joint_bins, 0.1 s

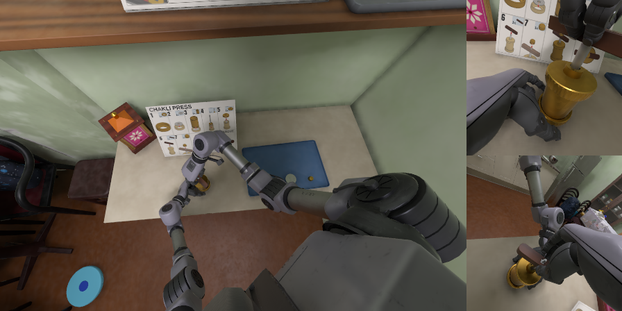R joints 16 -3 77 -146 95 88, 445 -46 155, 0 0 -100, -10 100 0, 15, tips 15 31 124, 22 62 125, 5 61 125, -12 43 56, -28 41 51. L joints 15 -6 33 -112 44 130, 453 -29 11, -27 -65 -71, -95 31 8, 57, tips 15 3 124, 25 -95 126, 5 -43 74, -11 -40 66, -27 -38 60. Torso joints 626. Base. Camera 201 -38 913, 27 -25 -93, -68 -73 0

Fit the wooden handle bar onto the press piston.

128 128 130 129 130 129 2 128 128 128 128 128 128 128 128 128 128 128 128 128 128 128 128 128 128 128 128 128 151 128 128 128 128 128 128 128 128 128 128 128 128 128 128 128 128 128 128 128
